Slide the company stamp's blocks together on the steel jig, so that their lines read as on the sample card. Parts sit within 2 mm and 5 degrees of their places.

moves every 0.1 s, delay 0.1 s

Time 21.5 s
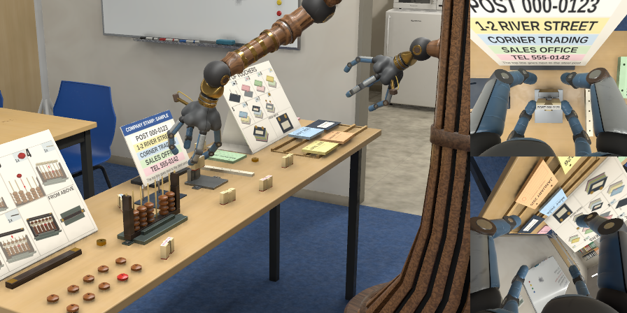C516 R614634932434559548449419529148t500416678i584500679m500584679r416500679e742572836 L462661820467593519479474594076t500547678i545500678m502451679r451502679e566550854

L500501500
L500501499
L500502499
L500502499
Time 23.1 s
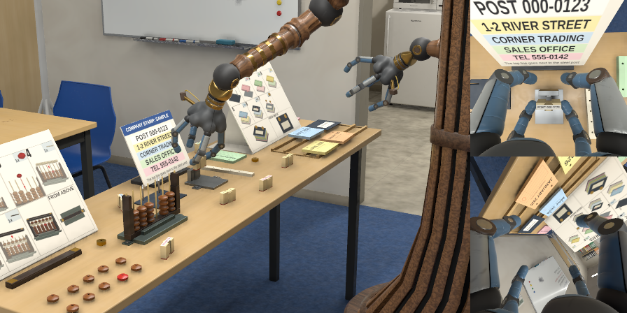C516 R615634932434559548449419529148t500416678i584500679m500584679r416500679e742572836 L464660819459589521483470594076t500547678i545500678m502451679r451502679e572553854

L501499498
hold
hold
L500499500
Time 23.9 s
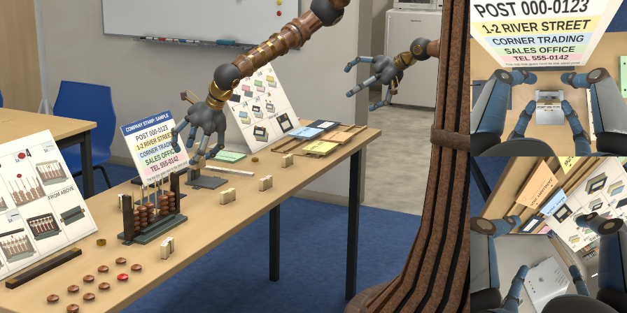C516 R615634932434559548449419529148t500416678i584500679m500584679r416500679e742572836 L462660820459589520483472594076t500547678i545500678m502451679r451502679e573553854

L499501500
hold
L501501499
L501501499
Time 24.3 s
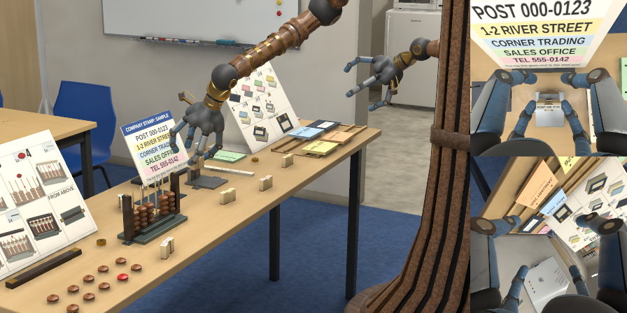C516 R615634932434559548449419529148t500416678i584500679m500584679r416500679e742572836 L462661821459589519483472594076t500547678i545500678m502451679r451502679e571553854

L500502499
L500502500
L501502500
L501501500
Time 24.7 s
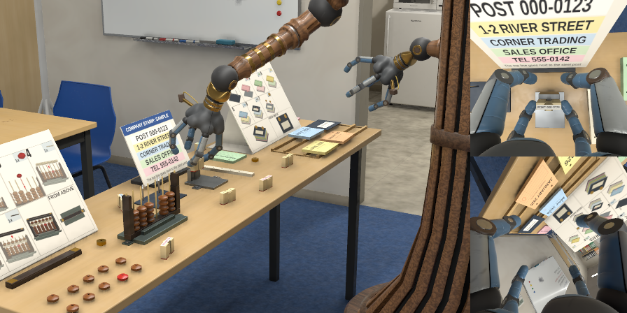C516 R614634932434559548449419529148t500416678i584500679m500584679r416500679e742572836 L462662821459589519483472594076t500547678i545500678m502451679r451502679e571553854

L501501499
L500501499
hold
hold
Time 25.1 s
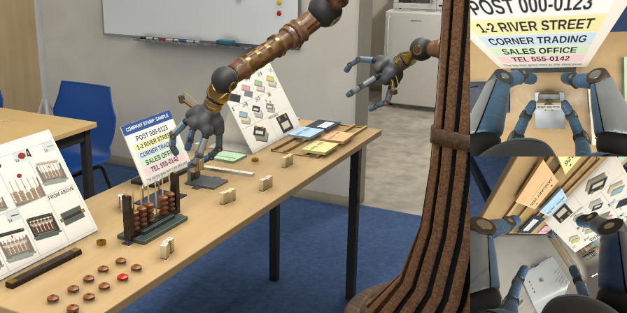C516 R615634932434559548449419529148t500416678i584500679m500584679r416500679e742572836 L462663821459589519483472594076t500547678i545500678m502451679r451502679e571553853

hold
L501503499
L501507499
L501511500
L500512500
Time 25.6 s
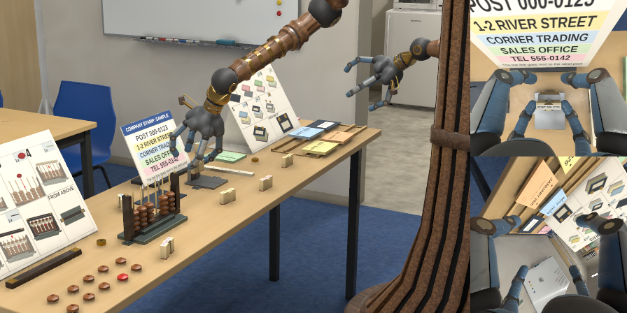C516 R615634932434559548449419529148t500416678i584500679m500584679r416500679e742572836 L462665821459589519483472594076t500547678i545500678m502451679r451502679e571555852

L500511499
L500509500
L500506500
L500503500
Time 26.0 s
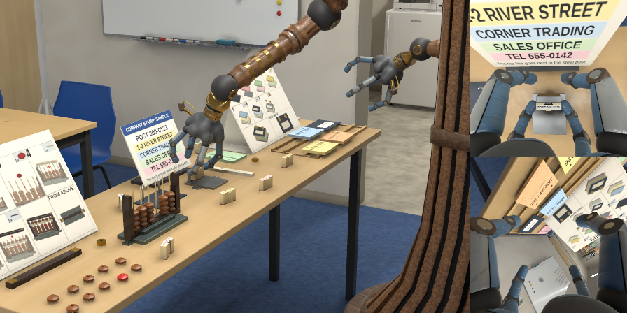C516 R615634932434559548449419529148t500416678i584500679m500584679r416500679e742572836 L461670821460589519483472594076t500547678i545500678m502451679r451502679e570556850

L500501500
hold
hold
L499500501
L499499501t500502501i502500501m498502500r501498500
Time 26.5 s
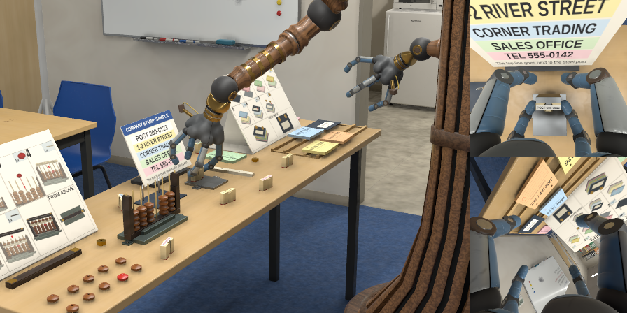C516 R615634932434559548449419529148t500416678i584500679m500584679r416500679e742572836 L461671821460589519483472595076t500547678i545500678m502451679r452502678e570556850

L498499501t500508501i509500501m498495500r494498500
L498496501t500505501i506500501m498498500r497498500
L501485498t500508500i510500500m499492499r492498500
L506473491501501501500t500511500i512500500m499488500r489499500
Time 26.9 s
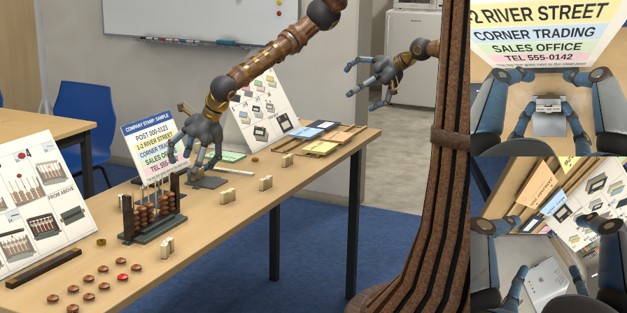C516 R614634932434559548449419529148t500416678i584500679m500584679r416500679e742572836 L461669821460589519483472594085t500552679i551500679m500447679r448501679e569556850

L515468474504503505500m500490500
L525470456508504508500t500506500
L532481444511505511500
L534492440513507514500
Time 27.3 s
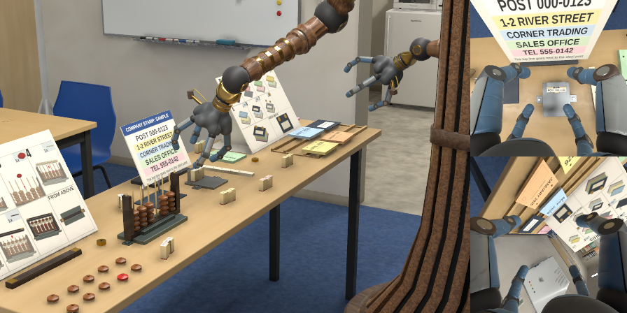C516 R615634932434559548449419529148t500416678i584500679m500584679r416500679e742572836 L468656809453584528490464593106t500563679i562500679m500437679r438500679e576558851

L534497438514507515500
L533499439513506514500
L530502445511505512500
L526506454508504509500
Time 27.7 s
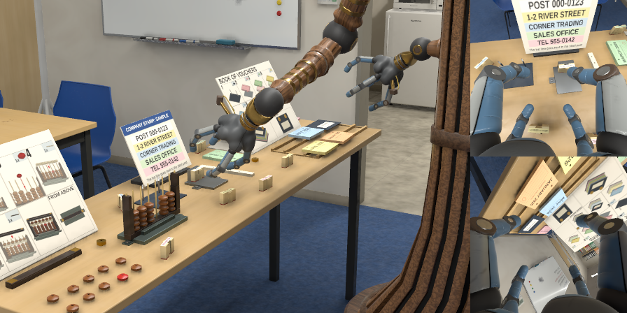C516 R615634932434559548449419529148t500416678i584500679m500584679r416500679e742572836 L482654784441566546507448585106t500563679i562500679m500437679r437500679e581572834

L519509468505503505500
L511511482503501503500
L505507492501500501500
hold
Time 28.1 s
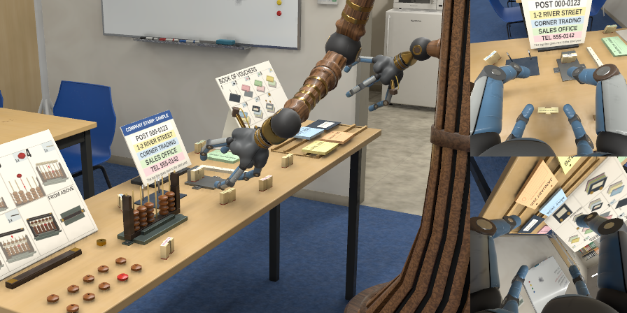C516 R614634932434559548449419529148t500416678i584500679m500584679r416500679e742573836 L488658772438559552514443581106t500563679i562500679m500437679r437500679e581579820

hold
hold
L501507499
L501514499t500497500i498500500m500503500r502500500
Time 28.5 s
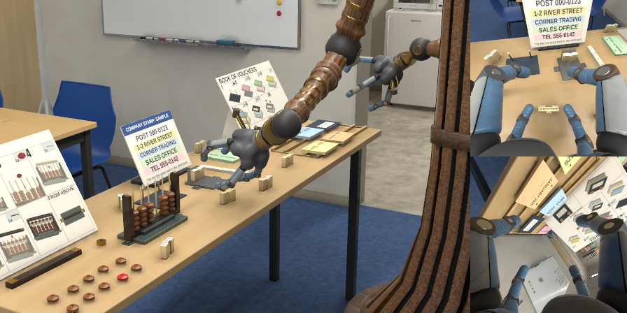C516 R614634932434559548449419529148t500416678i584500679m500584679r416500679e742573836 L488659772438559552513443581106t500563679i563500679m500437679r437500679e581579819

L501518499t500498500i497500500r503500500
L501519500t500497500i495500500m500505500r505500500
L501516500t500496500
L501511500t500491500i492500500m500508500r508500500
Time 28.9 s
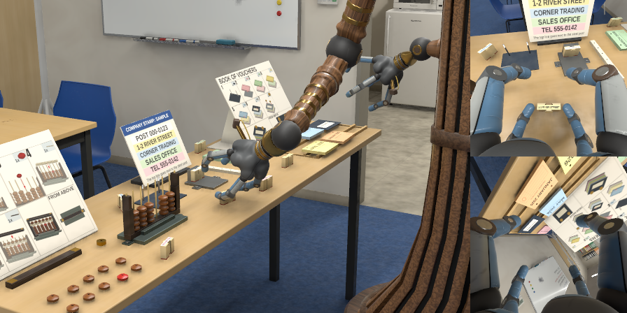C516 R614634932434559548449419529148t500416678i584500679m500584679r416500679e742573836 L489667772438559552514443581100t500560679i559500679m500440679r440500679e581581816

L501505499t500488500i488500500m500512500r512500500
Lt500489500i489500500m500512500r512500500
Lt500497499i496500499m500504499r504500499
L501499500t500500499i499500499m499503499r502499499
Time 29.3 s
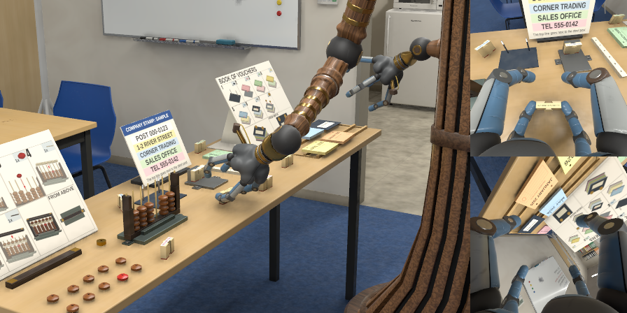C516 R614634932434559548449419529148t500416678i584500679m500584679r416500679e742573836 L489669772438559552513443581078t500547679i548500678m501450679r450501679e581581814

hold
Lr502499499
L501497500
L501494500
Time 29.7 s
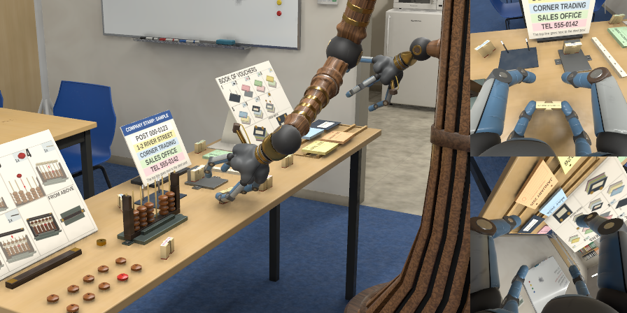C516 R614634932434559548449419529148t500416678i584500679m500584679r416500679e742573836 L489669772438559552513443581079t500549678i548500678m501450679r450501678e581581814

L501490500
L501486500
L501483499
L501482500
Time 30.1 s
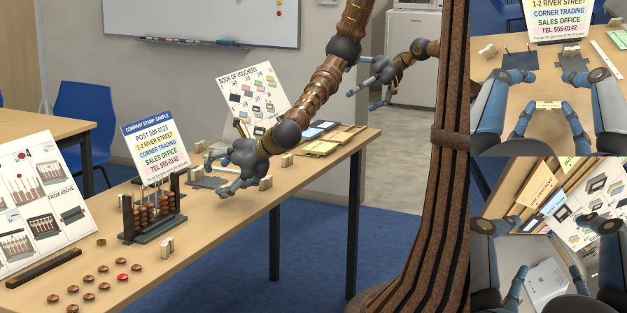C516 R614634932434559548449419529148t500416678i584500679m500584679r416500679e742573836 L489664772438559552513443581079t500549678i548500678m501450679r450501678e581580816

L500485500
L500489500
hold
L501498499
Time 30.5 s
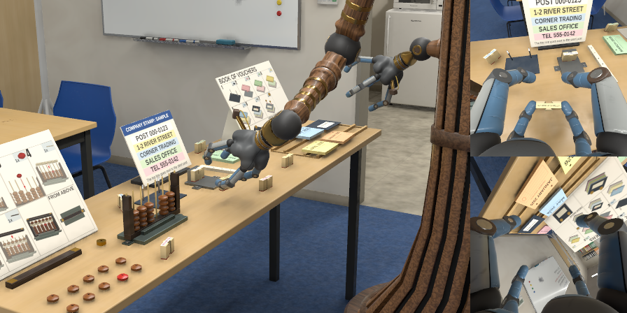C516 R614634932434559548449419529148t500416678i584500679m500584679r416500679e742573836 L489659772438559552513443581079t500549678i548500678m501450679r450501678e581579819

hold
hold
L498493506
L495487515500499500500
L489487529499497499500
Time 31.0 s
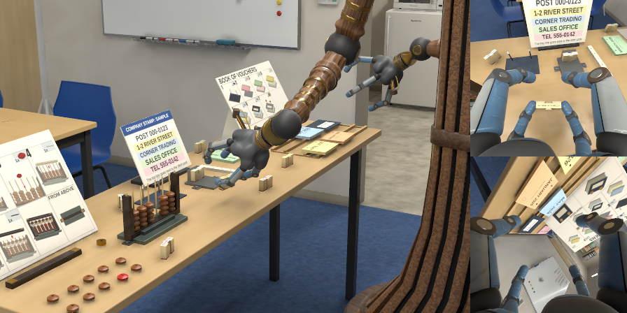C516 R614634932434559548449419529148t500416678i584500679m500584679r416500679e742573836 L488657774438559552513443581079t500549678i548500678m501450679r450501678e580578823

L483490542499496499500
L480494550499495499500
L480496551499494498500
L480497549499493498500e501474538
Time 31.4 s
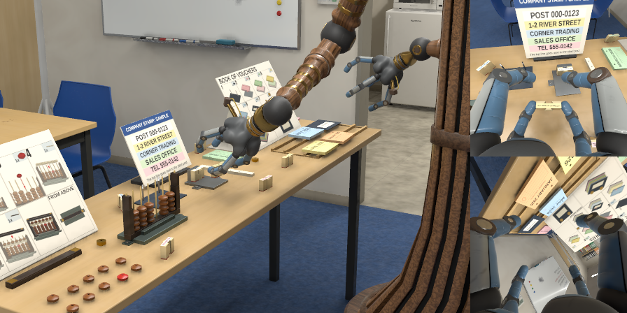C516 R614634932435559548449419529148t500416678i584500679m500584679r416500679e741573836 L481654789436560548508444582079t500549678i548500678m501450679r450501678e579570835

L481499546499494499500
L484502540499496499500
L488504532499497499500
L492507520499498499500
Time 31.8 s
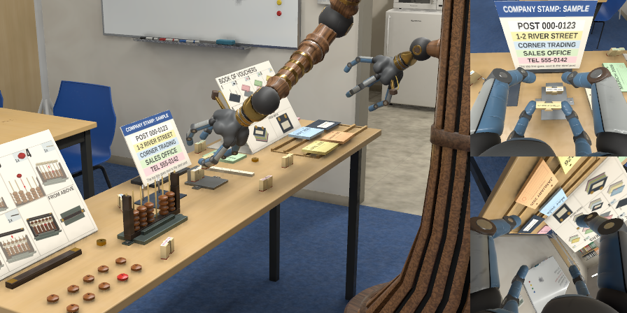C516 R615634932434559548449419529148t500416678i584500679m500584679r416500679e742572836 L473654809434562542500444583079t500549678i548500678m501450679r450501678e579561849

L496509510
L499506503
hold
hold
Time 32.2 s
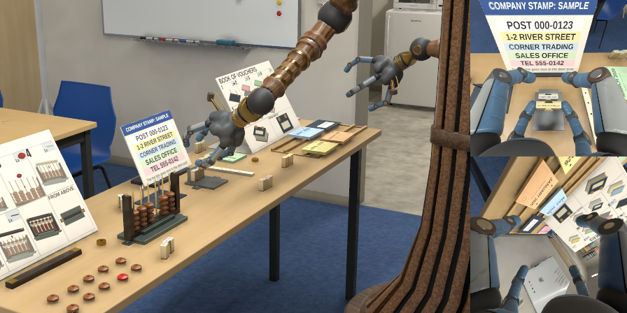C516 R614634932434559548449419529148t500416678i584500679m500584679r416500679e742572836 L470657816434563540498445584079t500549678i548500678m501450679r450501678e579559851

L498501500500499501500
L495502502501499502500
L495502502
L497501502
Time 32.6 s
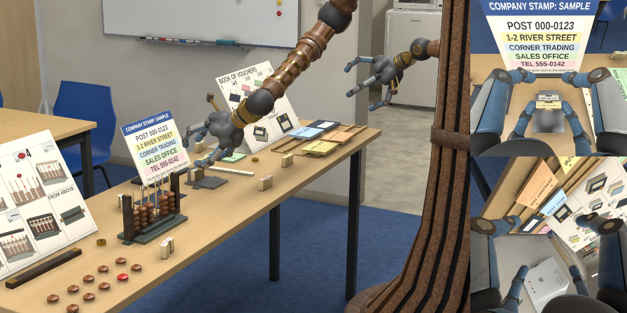C516 R615634932434559548449419529148t500416678i584500679m500584679r416500679e742572836 L469658816432562540498445583079t500549678i548500678m501450679r450501678e578559851

L499501501
L500501500
L500501499
L500502499
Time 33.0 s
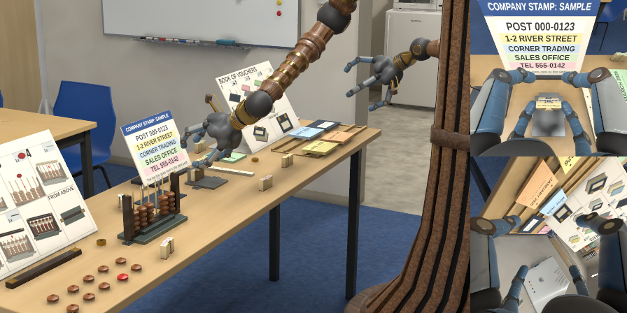C516 R614634932434559548449419529148t500416678i584500679m500584679r416500679e742572836 L468659817432562540498445583079t500549678i548500678m501450679r450501678e578559850

L500502500
L500501500
L500501500
L501502499
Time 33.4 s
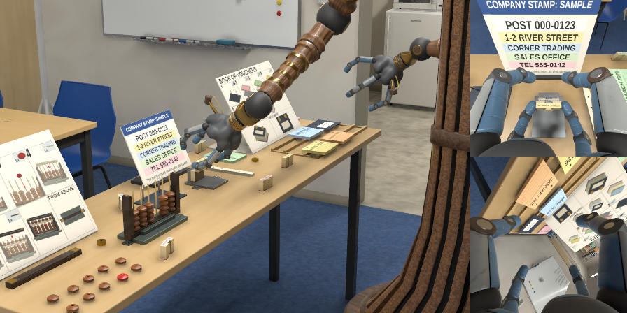C516 R615634932434559548449419529148t500416678i584500679m500584679r416500679e742572836 L467660817432562540498445583079t500549678i548500678m501450679r450501678e577560849

L501502499
hold
L500500500
hold
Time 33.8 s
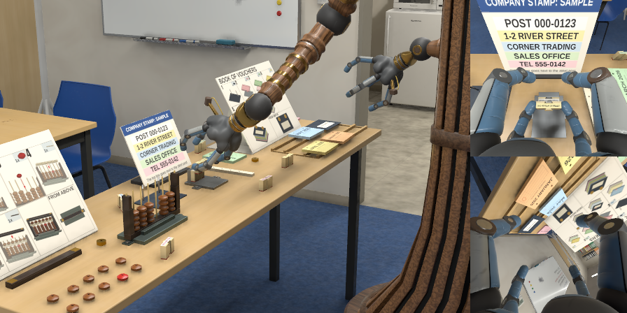C516 R615634932434559548449419529148t500416678i584500679m500584679r416500679e742572836 L467661817432562540498445583079t500549678i548500678m501450679r450501678e577560849

hold
hold
L501503499
L501507499
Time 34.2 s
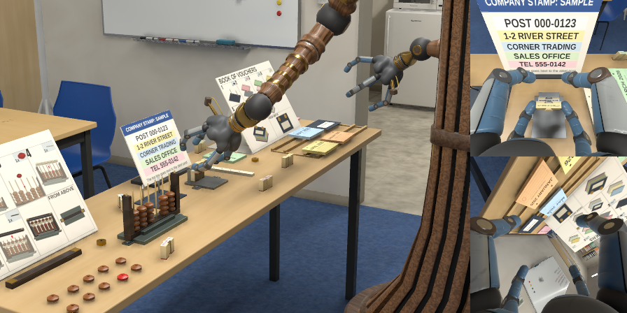C516 R615634932434559548449419529148t500416678i584500679m500584679r416500679e742572836 L467661817432562540498445583079t500549678i548500678m501450679r450501678e577560849

L501511500
L500512500
L500511499
L500509499
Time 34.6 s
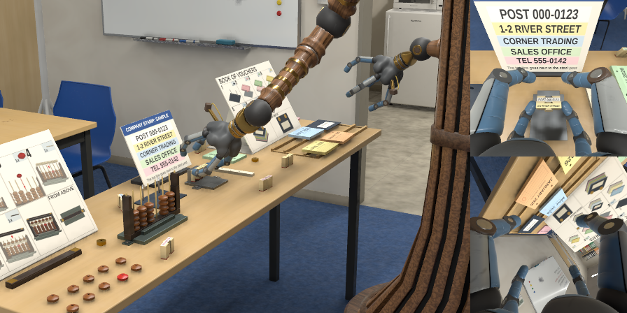C516 R615634932434559548449419529148t500416678i584500679m500584679r416500679e742572836 L467666817432562540498444583079t500549678i548500678m501450679r450501678e577562847

L500506500m499502499
L500503500
hold
hold
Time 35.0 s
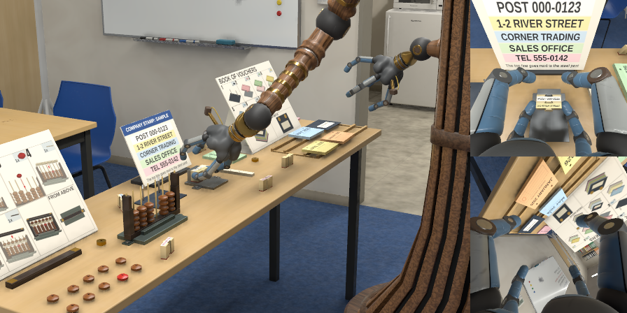C516 R615634932434559548449419529148t500416678i584500679m500584679r416500679e742572836 L467669817432562540498445583078t500549678i548500678m502451678r450502678e576563845

hold
L500499500
L499498500t500502500i502500500m498499500r500498500
L499498501t500507501i507500501m498494501r495498501
L499495501t500505501i506500501m499496501r496499501
L499483500t500509501i510500501m499490501r491499501
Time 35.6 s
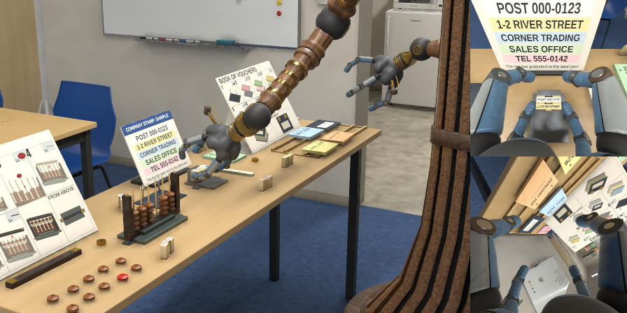C516 R615634932434559548449419529148t500416678i584500679m500584679r416500679e742572836 L467668817432562540498445583085t500553678i552500678m501448678r448500678e576563845

L498469497t500509500i510500500m500490500r490500500
L491459490500497498500i508500500r492500500
L482456480499492496500m500496500
L469467469499487494500
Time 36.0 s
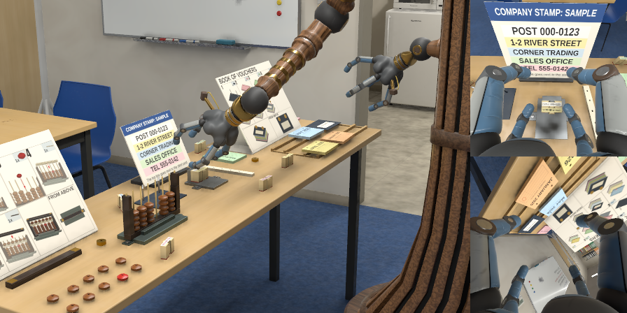C516 R615634932434558548449419529148t500416678i584500679m500584679r416500679e742572836 L464654815432563537494445583105t500562679i562500679m500438679r438500679e576558851

L460482460500484493500e454478498
L457493455500481492500e448478491
L456498454499479492500e447475488
L457499454498478493500e447473485
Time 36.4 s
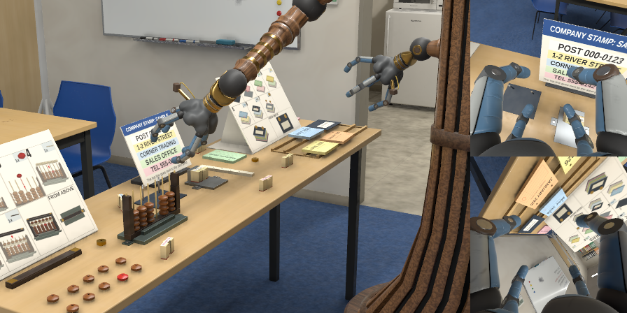C516 R614634932434559548449419529148t500416678i584500679m500584679r416500679e742572836 L446648797433571520467447578106t500563679i562500679m500437679r437500679e558548851

L458498454498477494500e447470482
L459498454498476495500
L459499454498477496500
L460501455498479497500
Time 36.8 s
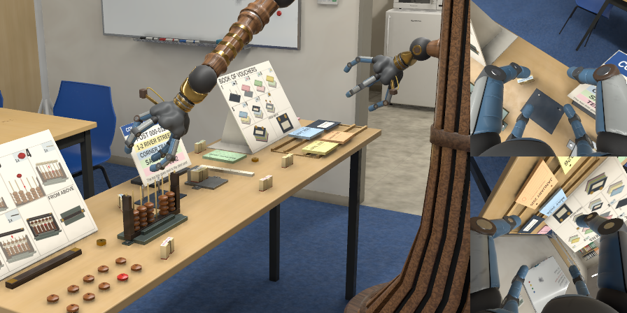C516 R614634932434559548449419529148t500416678i584500679m500584679r416500679e742572836 L427648776436577496439452563106t500563679i562500679m500437679r437500679e535537842

L463505458498481497500
L469513465498486498500
L477520474498491500500
L488522486
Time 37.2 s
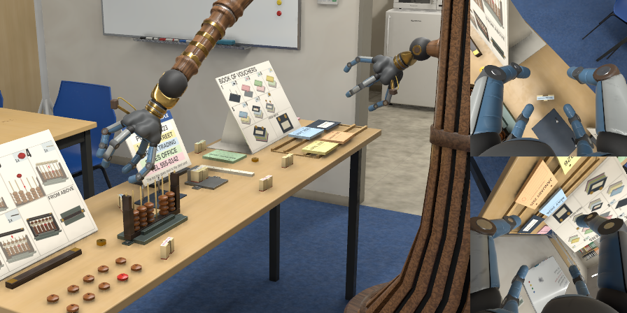C516 R614634932434559548449419529148t500416678i584500679m500584679r416500679e742572836 L412653758442579479423456547106t500563679i562500679m500437679r437500679e516528822

L496519496
L500511501500500500500
L502503502
hold
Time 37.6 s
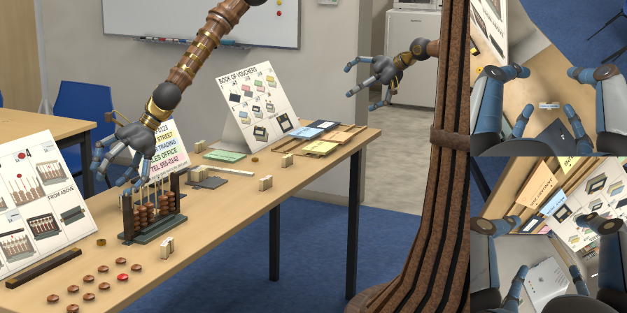C516 R614634932434559548449419529148t500416678i584500679m500584679r416500679e742572836 L409660755443579477422457546106t500563679i562500679m500437679r437500679e513532811

hold
hold
hold
hold
L502498501
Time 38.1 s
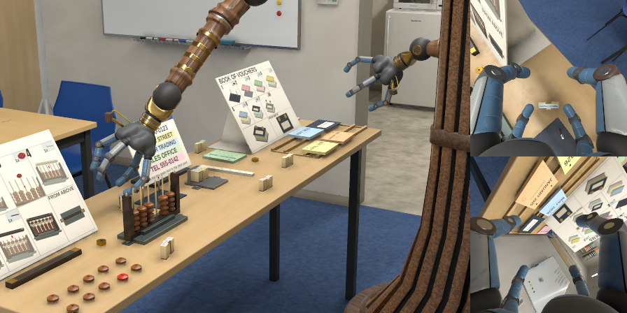C516 R614634932435559548449419529148t500416678i584500679m500584679r416500679e742572836 L409660755443579478422457546106t500563679i562500679m500437679r437500679e513532811

hold
L502498500
hold
L502499500
L502503500
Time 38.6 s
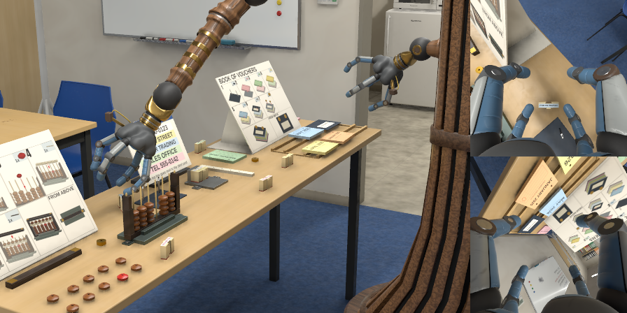C516 R614634932435559548449419529148t500416678i584500679m500584679r416500679e742572836 L410660755443579478422457546106t500563679i562500679m500437679r437500679e514532811

L502509500
L502514500i499500500m500501500r501500500
L501517500t500497500i495500500m500505500r505500500
L501516499t500498500i498500500m500502500r502500500
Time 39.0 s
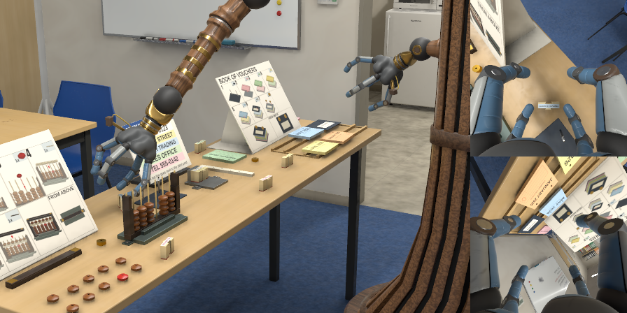C516 R614634932434559548449419529148t500416678i584500679m500584679r416500679e742572836 L410664755443579477422457546106t500563679i562500679m500437679r437500679e514535808

L502513500t500493500i494500500m500507500r507500500
L503508500t500489500i490500500m500511500r511500500
Lt500488500i488500500m500512500r512500500
L501498500t500496500i497500500m500502500r502500500
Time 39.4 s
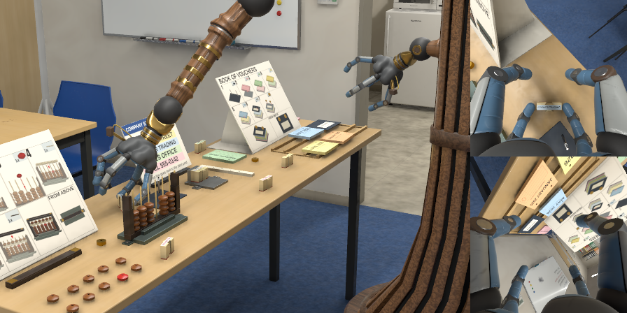C516 R614634932435559548449419529148t500416678i584500679m500584679r416500679e742572836 L410671755443579477422457546092t500556679i556500679m500444679r444500679e515539802

Lt500498499i497500499m500504499r504500499
hold
Lt500497500i495500500m499507499r506499499
L502497500i496500500r505499499
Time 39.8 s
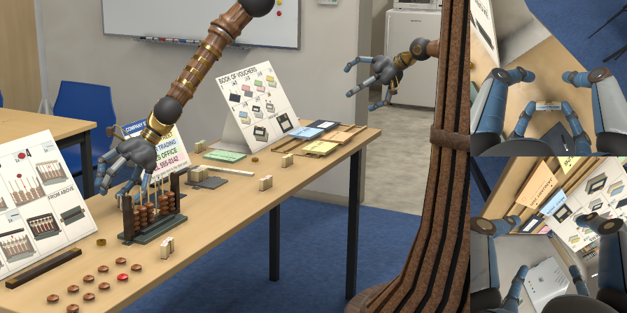C516 R614634932434559548449419529148t500416678i584500679m500584679r416500679e742572836 L410671755443579478422457546081t500550678i550500678m501449679r449501679e515539801

L502495500t500498500
L502491500
L502486501
L501482501
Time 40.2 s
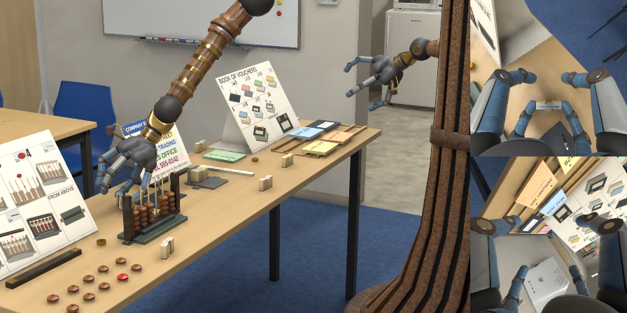C516 R614634932435559548449419529148t500416678i584500679m500584679r416500679e742572836 L410669755443579478422457546076t500547678i546500678m502451679r450502678e515538803

L501481500
L502483500500499500500
L502486500
L502491500
